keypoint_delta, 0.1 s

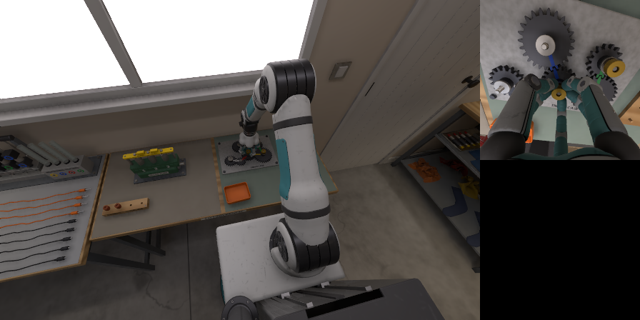R 48 806 601, 1 100 1, 86 0 -51, 23, tips 0 -19 146, 16 -4 146, 12 14 147, -10 20 147, -17 -14 146. Base. Head -12 56. Camera 854, 0 83 56, 100 0 0

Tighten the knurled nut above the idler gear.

R500501499496499501505499496t500496499i503499499m501504499r497504500l495500500 B500500500 E499500
